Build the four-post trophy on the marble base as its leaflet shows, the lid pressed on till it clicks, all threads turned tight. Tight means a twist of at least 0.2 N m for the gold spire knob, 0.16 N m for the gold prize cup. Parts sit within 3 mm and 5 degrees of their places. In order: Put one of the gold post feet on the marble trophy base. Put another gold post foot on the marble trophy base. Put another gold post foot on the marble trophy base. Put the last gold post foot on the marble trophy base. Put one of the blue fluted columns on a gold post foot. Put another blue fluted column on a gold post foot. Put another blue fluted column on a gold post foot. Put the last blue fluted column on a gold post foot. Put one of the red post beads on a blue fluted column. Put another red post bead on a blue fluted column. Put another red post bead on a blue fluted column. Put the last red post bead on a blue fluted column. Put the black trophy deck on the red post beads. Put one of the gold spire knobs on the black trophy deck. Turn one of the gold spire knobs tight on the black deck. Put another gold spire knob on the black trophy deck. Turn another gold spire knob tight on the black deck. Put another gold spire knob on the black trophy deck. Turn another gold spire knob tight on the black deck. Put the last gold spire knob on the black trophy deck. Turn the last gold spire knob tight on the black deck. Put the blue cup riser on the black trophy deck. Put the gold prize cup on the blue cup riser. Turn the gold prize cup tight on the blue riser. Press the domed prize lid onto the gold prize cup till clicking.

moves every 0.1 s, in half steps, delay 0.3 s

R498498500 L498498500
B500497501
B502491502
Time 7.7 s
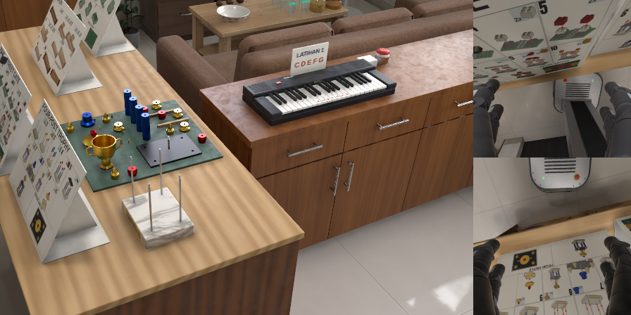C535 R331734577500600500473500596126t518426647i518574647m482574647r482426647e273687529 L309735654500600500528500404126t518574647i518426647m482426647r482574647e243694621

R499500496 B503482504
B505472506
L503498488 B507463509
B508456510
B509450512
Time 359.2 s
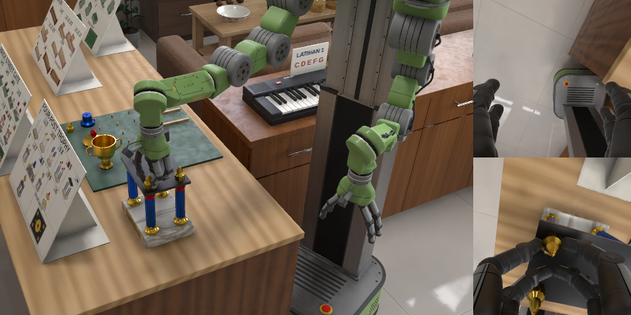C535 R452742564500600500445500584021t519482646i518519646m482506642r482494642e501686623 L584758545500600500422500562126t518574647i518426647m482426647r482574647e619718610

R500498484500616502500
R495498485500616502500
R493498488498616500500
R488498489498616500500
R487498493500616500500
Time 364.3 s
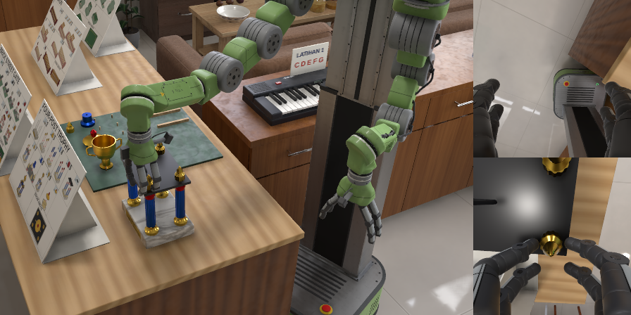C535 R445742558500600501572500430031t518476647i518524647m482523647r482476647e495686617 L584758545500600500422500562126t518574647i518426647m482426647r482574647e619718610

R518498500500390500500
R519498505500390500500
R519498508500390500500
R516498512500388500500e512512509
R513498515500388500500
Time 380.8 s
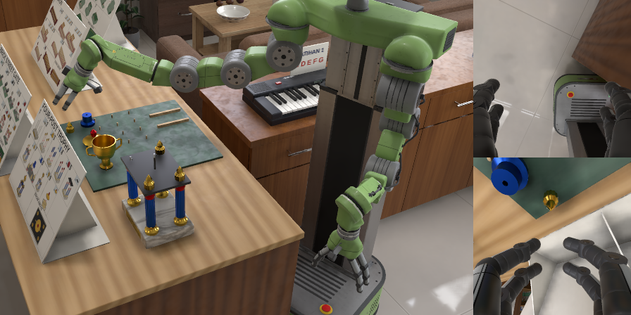C535 R356765697446584506488500401028t518478646i518522647m482522647r482478647e465726684 L584807545500600500422500562126t518574647i518426647m482426647r482574647e619766610

R504502501
hold
hold
hold
R502522500
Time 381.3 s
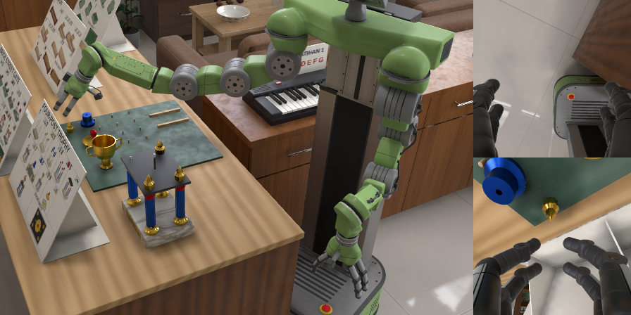C535 R356768697446584506488500401028t518478646i518522647m482522647r482478647e465731684 L584811546500600500422500562126t518574647i518426647m482426647r482574647e619771610

R502546500t500501500i500498500m500498500r500502500
R504556501t500503499i500494498m500494498r500506498
R504548501t500501500i500498500m500498500r500502500
R504538501t500504499i500494498m500494498r500506498
R504528501t500500501i500502501m500502501r500498501
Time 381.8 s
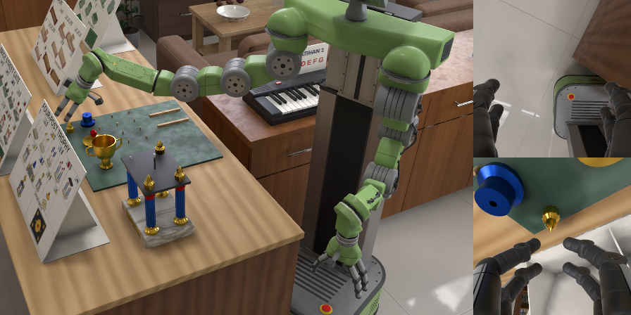C535 R356777697446584506488500401025t518479646i518520646m482520646r482480646e466734684 L584811545500600500422500562126t518574647i518426647m482426647r482574647e619771610

R504514501
hold
Rt500499500
Rt500503500i500498500m500497500r500503500
Rt500505500i500495500m500495500r500505500
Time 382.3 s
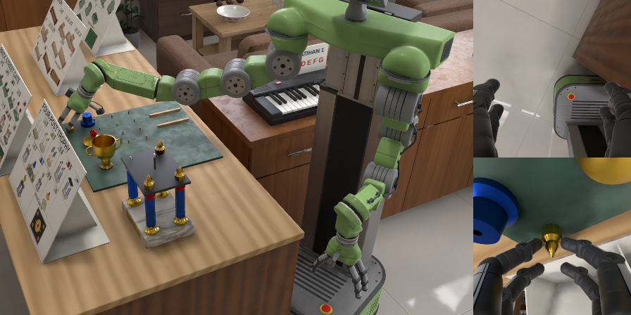C535 R356784698446584506488500401024t518480647i518520646m482520647r482480647e467736684 L584811545500600500422500562126t518574647i518426647m482426647r482574647e619771610

Rt500505500m500495500
Rt500505500i500495500m500495500r500505500
Rt500503500i500495500m500495500r500505500
Rt500500499i500500499m500495500r500505500
Rt500500499i500500499m500495500r500505500
Rm500495500r500505500
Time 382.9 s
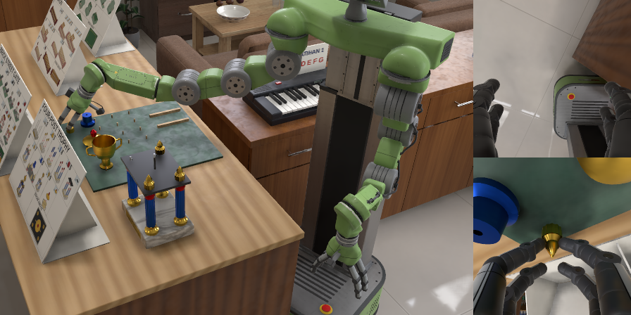C535 R356784698446584506488500401015t518485647i518516647m482513647r482486647e467736684 L584811545500600500422500562126t518574647i518426647m482426647r482574647e619771610

Rm500495500r500505500
Rm500495500r500505500 L502500500
Rt500504499i500495499m500495498r500504498
Rt500507498i500491497m500492496r500508496
Rm500492495
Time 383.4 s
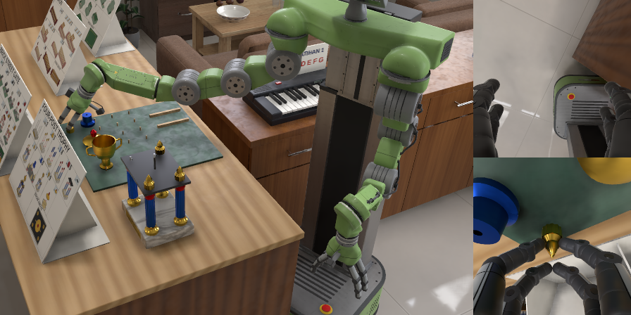C535 R356784698446584506488500401016t518485647i518516646m482507647r482493647e467736684 L584811546500600500422500562126t518574647i518426647m482426647r482574647e619771610

Rt500507498i500490497m500492496r500509496
Rm500491496
Ri500489496r500509496
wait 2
R502494500 L502498500
R502488500e498486500 L502490500e500492500
R502476500e498476500 L502478500e500480500
R504466499e500466500 L502468500e500468500
R504456499e500458500 L502460500e500460500
R502448500i500491497m500492497r500508497e498452500 L502452499e499452498
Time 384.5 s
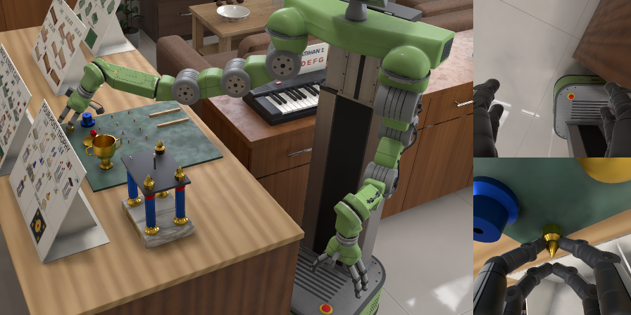C535 R356782698446584506488500401013t518486647i518515646m482506646r482494646e467734684 L583810546500600500422500562126t518574647i518426647m482426647r482574647e619769610

R502440500e498452501 L502444500e499450498
R504444501e498452500 L502446500e499452498
R504452501e500452500 L502454500e500454500
R504458501e500454500 L504460501e500456500
R502452500e498454500 L502456500e500456500
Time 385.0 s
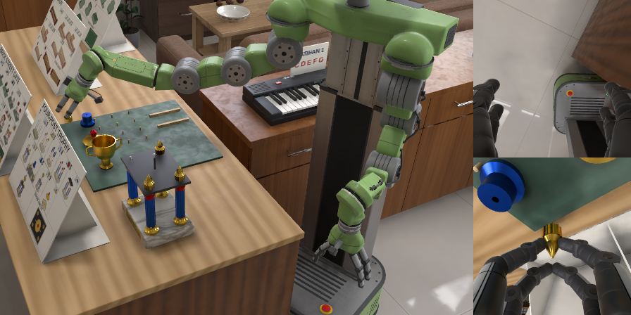C535 R356769697446584506488500401013t518487647i518515646m482506646r482494646e467722684 L583797545500600500422500562126t518574647i518426647m482426647r482574647e619756610

R502454499e498456500 L502456500e499458498
R504456499e498456500 L502458500e500460500
R504456501e500456500 L502458499e500458500
R502454500e498456500 L502458500e500458500
R504458501e498458500 L504462501e500462500
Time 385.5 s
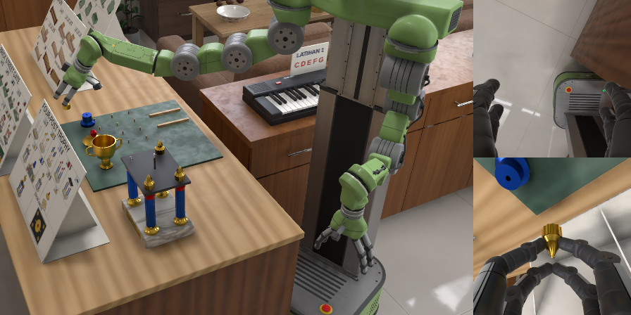C535 R356757697446584506488500401013t518487647i518515646m482506646r482494646e467710684 L583785546500600500422500562126t518574647i518426647m482426647r482574647e619744610

R504456501e500458500 L502458500e499460498
R504458501e498458500 L502458500e499460498
R502458499e498458500 L502460500e500460500
R504458499e498458500 L502460499e500460500
R504456501e498456500 L504460501e500460500
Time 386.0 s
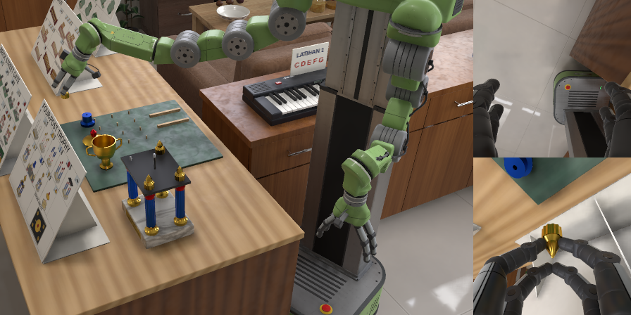C535 R356746698446584506488500401013t518487647i518515646m482506646r482494646e467698684 L583773546500600500422500562126t518574647i518426647m482426647r482574647e619733610

R504456501e498456500 L504460501e500460500
R504462501e498458500 L502466500e500462500
R504472501e500462500 L502474500e500470500
R504484501 L502486500e500482500
hold
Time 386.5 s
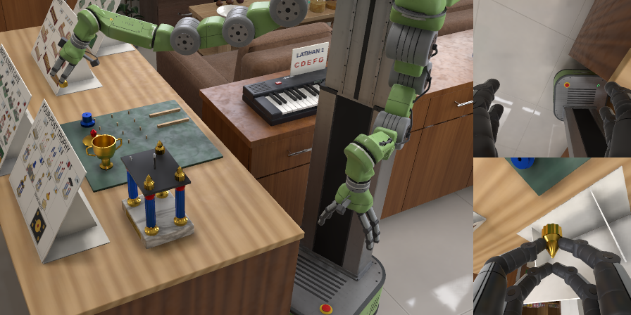C535 R356735697446584506488500401013t518487647i518515646m482506646r482494646e467687684 L584763546500600500422500562126t518574647i518426647m482426647r482574647e619722610

hold
R502496499
hold
hold
R518494475500496500500
